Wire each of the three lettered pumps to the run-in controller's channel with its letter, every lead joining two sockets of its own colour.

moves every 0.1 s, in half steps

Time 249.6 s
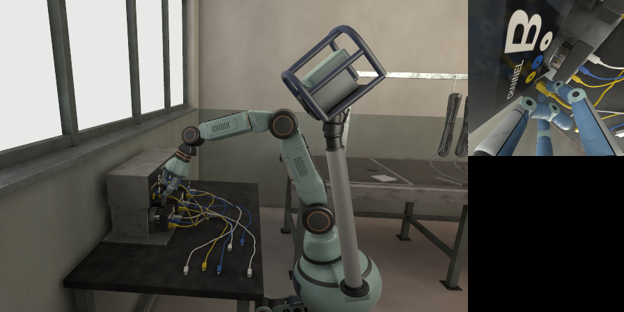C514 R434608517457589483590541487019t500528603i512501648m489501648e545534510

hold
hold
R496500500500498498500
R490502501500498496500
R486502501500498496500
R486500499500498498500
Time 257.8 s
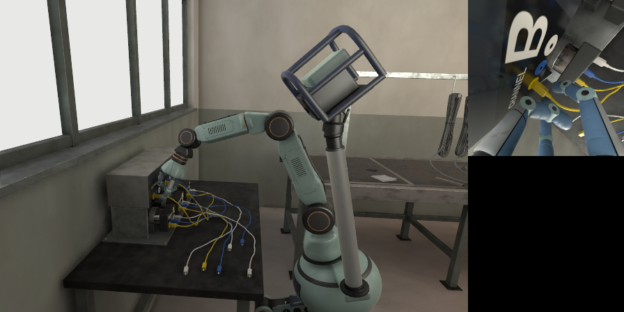C514 R431610516457589484590541485029t500528603i517509646m483509646e541535511

R506488500
R514478497502498500500
R522470495502496500500
R529470490500490500500
R535478484502482500500
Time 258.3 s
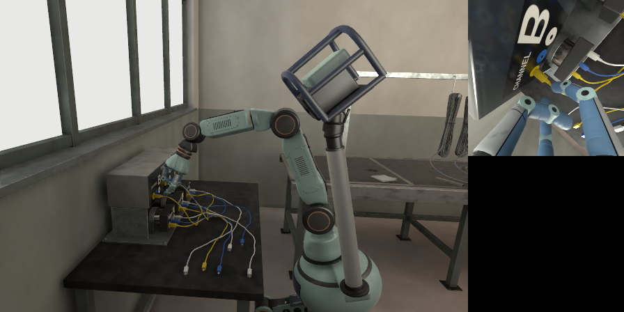C514 R436603515458589482591541491029t500528603i516509646m483509646e546533510

R543488475504474500500
R548498467504468500500
R550506465504466500500
R550508465504464500500
R552508463504464500500
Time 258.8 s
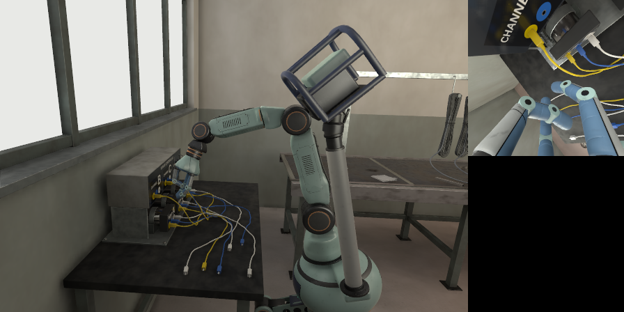C514 R449604506464589474589542520029t500529603i516509646m483509646e555530508

R552508463504464500500
R552508463504464500500
R550510465504464500500
R546510463504464502500
R542514461504462502500
